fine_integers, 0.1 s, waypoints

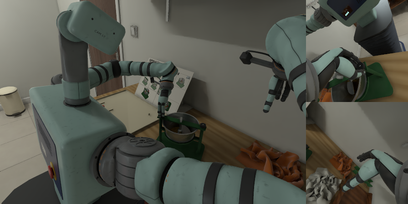R 442 -347 397, 0 0 -100, 100 0 0, 81, tips 13 -10 103, 18 89 104, 3 89 105. L 416 52 175, -1 0 -100, 77 63 -1, 20, tips 15 -23 104, 18 -59 105, 2 -52 103. Base. Camera -69 -441 629, 57 65 -50, 75 -66 0
44156,-34709,39653,-22200,-22197,10,8060,1261,-1028,10332,1784,8898,10428,339,8947,10526,41574,5182,17487,-13426,-28289,86,1952,1526,-2341,10388,1769,-5882,10531,232,-5223,10348,0,0,0

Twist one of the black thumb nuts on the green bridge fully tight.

44146,-34707,39641,-22206,-22186,-11,8060,1259,-1023,10334,1784,8896,10429,338,8945,10527,41546,5275,17400,-13420,-28285,1,3163,1370,-1651,10369,1771,-6482,10532,275,-6077,10453,34,-30,-5
